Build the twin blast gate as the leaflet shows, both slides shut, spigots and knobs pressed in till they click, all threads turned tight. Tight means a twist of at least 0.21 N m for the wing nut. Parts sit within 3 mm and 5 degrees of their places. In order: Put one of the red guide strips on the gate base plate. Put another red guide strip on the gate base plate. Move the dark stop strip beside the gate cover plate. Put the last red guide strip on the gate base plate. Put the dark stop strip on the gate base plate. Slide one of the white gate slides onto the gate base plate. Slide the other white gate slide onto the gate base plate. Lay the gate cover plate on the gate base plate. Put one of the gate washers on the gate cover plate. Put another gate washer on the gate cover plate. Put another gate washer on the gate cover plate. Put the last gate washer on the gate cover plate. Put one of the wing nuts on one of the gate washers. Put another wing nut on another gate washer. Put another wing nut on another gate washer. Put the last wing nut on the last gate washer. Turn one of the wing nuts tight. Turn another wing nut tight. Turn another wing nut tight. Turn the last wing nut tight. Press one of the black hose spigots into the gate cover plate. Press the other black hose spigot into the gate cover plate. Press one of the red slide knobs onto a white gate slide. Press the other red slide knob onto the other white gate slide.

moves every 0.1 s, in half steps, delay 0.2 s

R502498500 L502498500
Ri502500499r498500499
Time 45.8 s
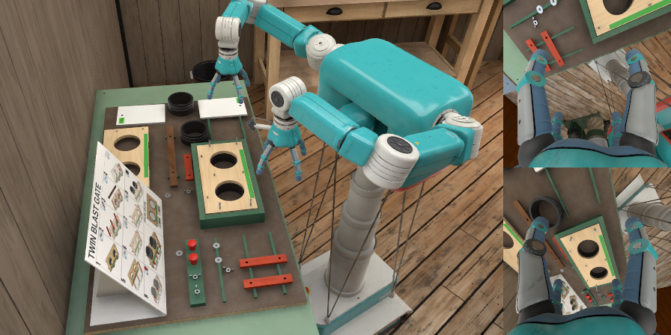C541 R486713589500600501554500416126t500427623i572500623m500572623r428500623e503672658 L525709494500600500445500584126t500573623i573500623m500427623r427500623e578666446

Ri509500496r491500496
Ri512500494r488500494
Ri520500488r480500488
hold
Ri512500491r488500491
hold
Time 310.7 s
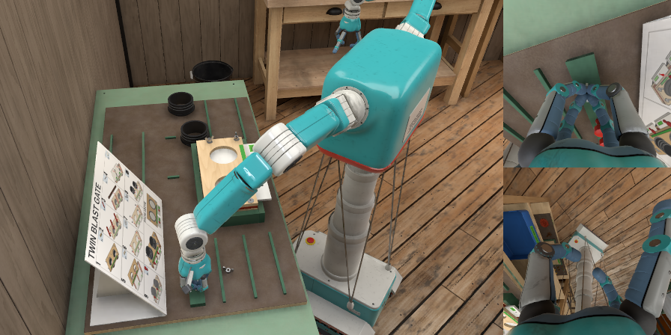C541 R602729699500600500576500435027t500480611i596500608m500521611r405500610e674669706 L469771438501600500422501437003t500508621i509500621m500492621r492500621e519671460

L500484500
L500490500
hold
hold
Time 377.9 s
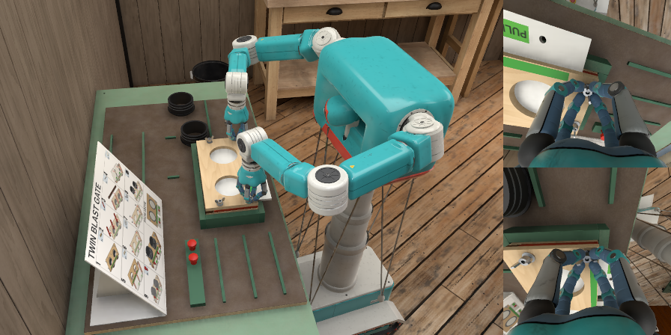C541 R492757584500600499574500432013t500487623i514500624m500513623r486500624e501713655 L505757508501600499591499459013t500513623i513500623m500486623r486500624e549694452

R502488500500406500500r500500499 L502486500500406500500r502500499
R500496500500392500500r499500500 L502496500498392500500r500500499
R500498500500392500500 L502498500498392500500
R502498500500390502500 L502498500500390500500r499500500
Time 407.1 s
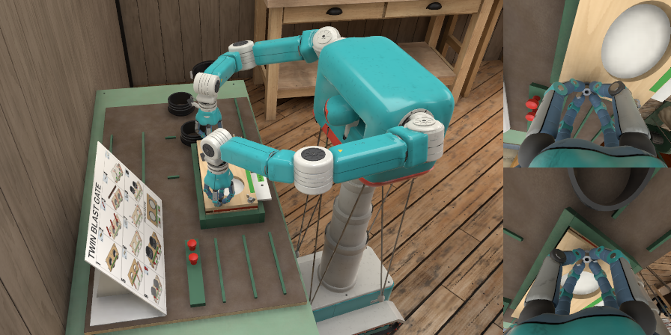C541 R469756580500600500600500494014t500486623i514500623m500513623r486500624e497713645 L482757504501600500533500594014t500514623i514500623m500486624r487500623e541691466

R502498500500594500500 L502498502500602500500m500502499
R502498500500594500500r502500499 L502498502500602500500
R502498502500594500500i499500499 L502496502500602500500
R502498502500594500500 L502496500502602500500
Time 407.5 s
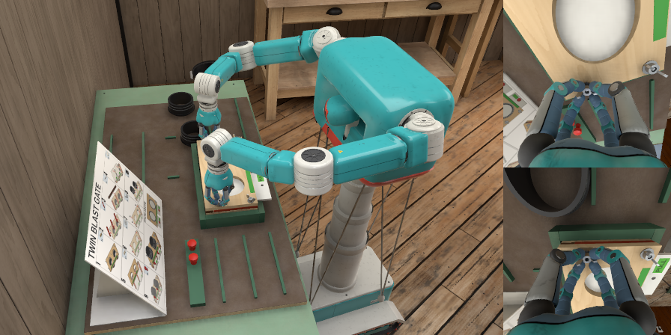C541 R469756580500600500574500432014t500486623i514500623m500513623r486500624e497714645 L482757504501600500588499547014t500513623i514500623m500486623r487500623e542692466

R502492500500582500500 L502492500502590500500
R502476502500534500500r502500499e494484500 L502476502500538500500
R502464502500480500500e488458506 L502462502500480502500m500503499
R502470502500432500500e490460506 L502470500500432502500
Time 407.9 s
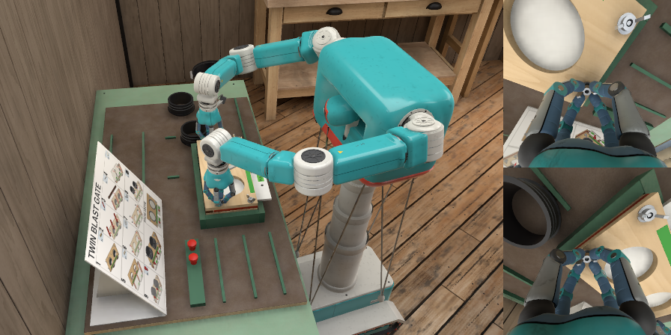C541 R469756580500600500522500402014t500486623i514500623m500513623r486500624e498716645 L482756504502600500598498482014t500514623i514500623m500486623r487500623e542692466

R502488500500404500500r500500499 L502488500498404500500m500501500
R500498500500392500500i500500501r499500500 L502498500498392498500m500499500
R500498500500390500500 L502498500500392498500
R502496500500390500500 L502498500500390500500m500498500
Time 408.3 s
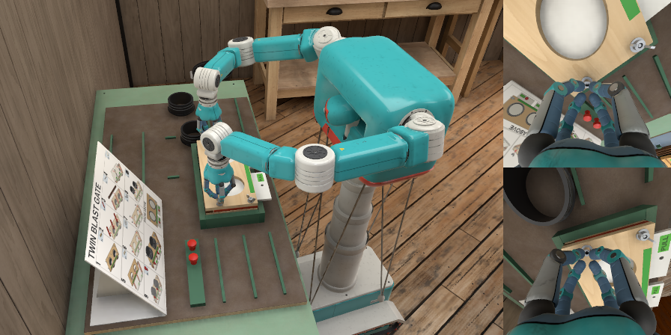C541 R469752580500600500568500427014t500486623i513500622m500513623r488500623e496709646 L482752504501600500594499534011t500513623i514500623m500488623r487500623e542689465

R504496500500390500500 L502498500498390500500
R502496500500390500500 L502496500498390500500t500501500
R502496500500390500500 L500496500498390500500
R502496500500390500500 L502496500500392500500
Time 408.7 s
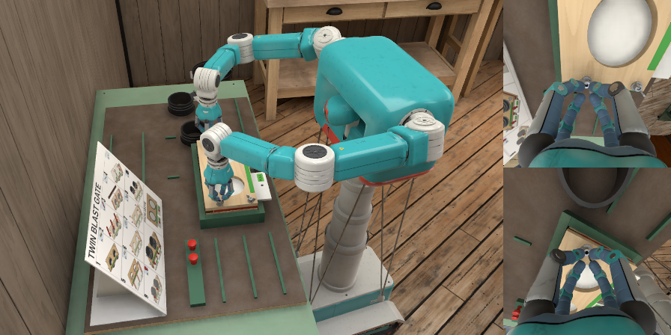C541 R469751580500600500600500499014t500486623i513500623m500513623r487500623e496707646 L482752504502600500540499592013t500513623i514500623m500487623r487500623e542689466

R502498502500390500500 L502498502500390500500
R502498502500392500500 L502498500498390500500
R502498500500390500500 L502498500498390500500
R502496500500390500500 L502496500498390500500
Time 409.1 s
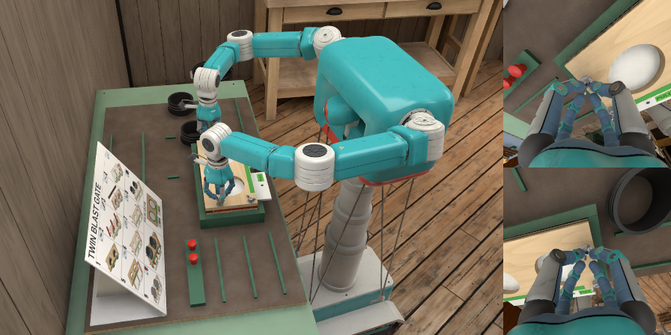C541 R469751580500600500570500572014t500486623i513500623m500513623r487500623e495704647 L482752504502600500461500592014t500514623i514500623m500486623r487500623e542688466

R502496500500390500500 L502496500498390500500
R502496500500390498500 L502496502500390500500
R502496500500390498500 L502498502500390500500
R502498502500390500500 L502498500498392500500
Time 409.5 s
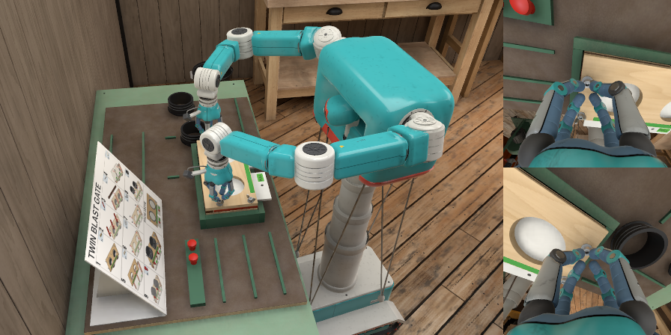C541 R469751580500600500495500600014t500486623i513500623m500513623r487500623e495702647 L482752504501600500406501535014t500514623i514500623m500486623r487500623e541687466

R502498502500390500500 L502498500498390500500
R500496502500390500500 L502496502500390500500e498486502
R500496500500390500500 L502496500500388500500
R502498500500390500500 L502496500498390498500
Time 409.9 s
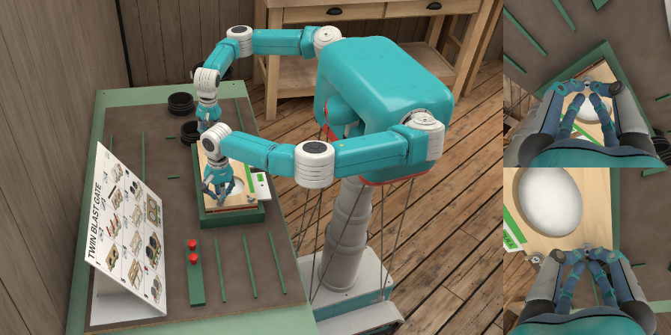C541 R469751580500600500425500566014t500486623i513500623m500513623r487500623e495700647 L482752504501600500410501456014t500514623i514500623m500486623r487500623e541686466

R502496500500390500500 L502496502498390498500
R502498500500390500500 L502498502498392500500
R502498500500400500500 L502498500500402500500
R502496500500440500500 L502498498500438500500
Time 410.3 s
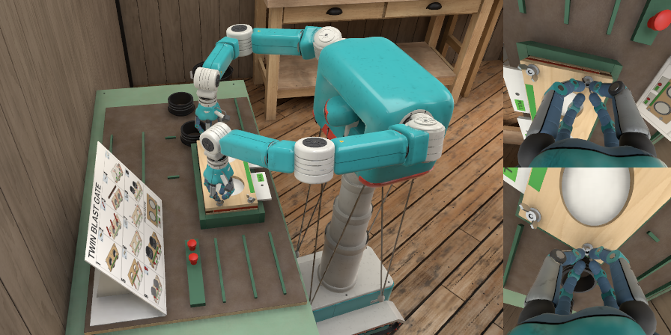C541 R469751580500600500400500491014t500486623i513500623m500513623r487500623e495699647 L482752504502600500470500405014t500514623i514500623m500486623r487500623e541684467

R502496500500480500500 L502496500
hold
hold
R504516500500504500500 L500500502500498500500
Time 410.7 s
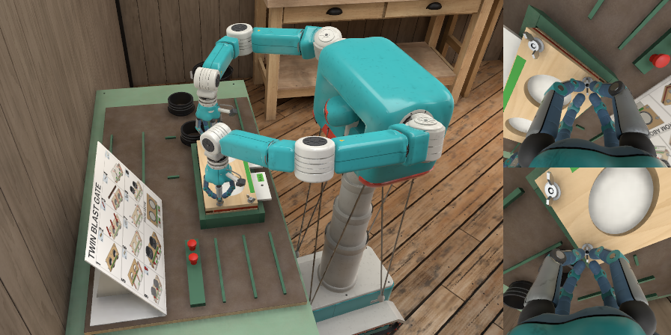C541 R469751580500600499411499455014t500486623i513500623m500513623r487500623e495698647 L482752504501600500507500400014t500514623i514500623m500486623r487500623e541683467

R504532500500516500500 L500506502
R502526500500552500500 L502518502500504500500
R502508500500590500500 L502528500500516500500
R502498500500608500500 L502520500500554500500
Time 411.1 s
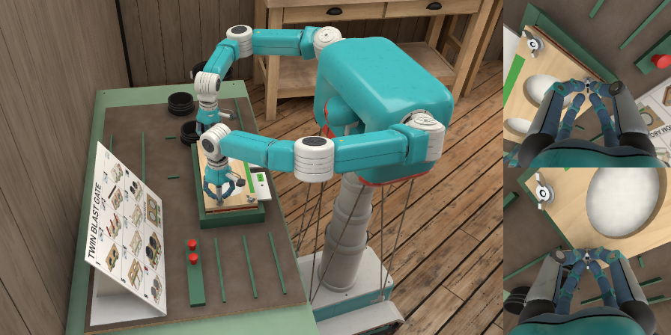C541 R469756580500600500407500464014t500486623i513500623m500513623r487500623e495700647 L481753504502600500507500400014t500514623i514500623m500486623r487500623e541683467

R502498502500610500500 L502504502502590502500
R502498502500612502500 L502498502502608502500
R502498502500614502500t500501499 L504498502502612500500
R502498502500612500500 L502498502500612500500i499500500
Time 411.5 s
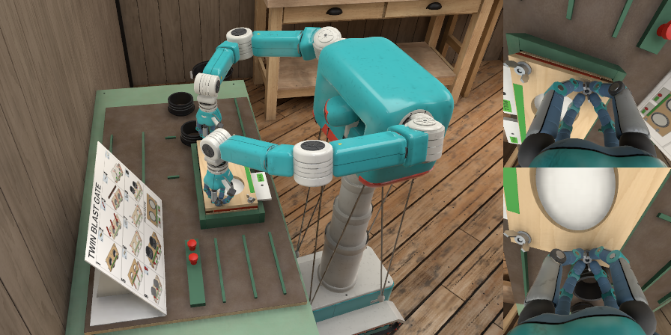C541 R469756580500600500408500540014t500486624i513500623m500514623r487500623e495702647 L481757504501600500461501408014t500514623i514500623m500486623r486500623e541687467

R502498502500614500500m500499500e504518498 L502498502500614502500
R504496500500612500500 L502496502502612502500
R504498500500612502500 L502496500502610500500
R502498502500612502500 L502498500500612500500i498500499r501500499
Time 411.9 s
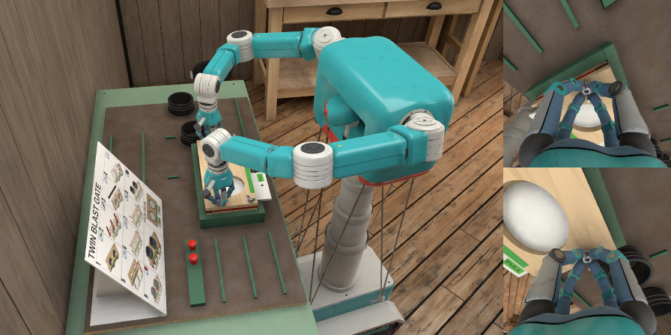C541 R469756580500600500468500595014t500486623i513500624m500514623r487500623e495705647 L481757504501600500406501466014t500514623i515500624m500486623r486500623e541688467

R502498502500610500500t500501500m500499500 L502498500500612502500i497500499
R502498500500612500500 L500498502502614502500
R502498500500612500500 L500496502502612500500
R502498500500612502500t500502500 L500496502502612500500
